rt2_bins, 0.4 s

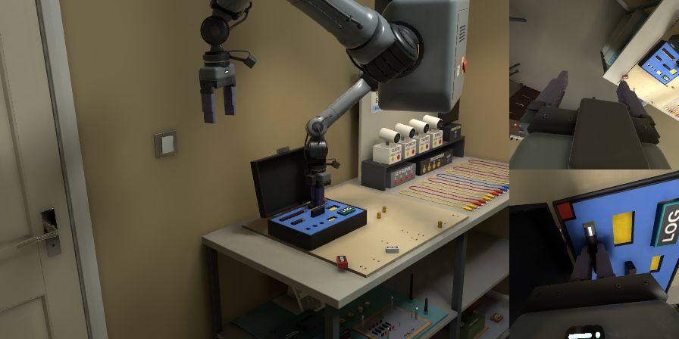R 417 -342 85, 0 0 -100, -93 38 0, 14. L 448 291 545, 0 0 -100, 0 -100 0, 94. Base. Camera -228 1445 803, 43 -85 -29, -90 -44 -4

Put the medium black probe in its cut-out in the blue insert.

0 128 127 125 128 128 128 175 128 128 128 128 128 128 0 128 128 128
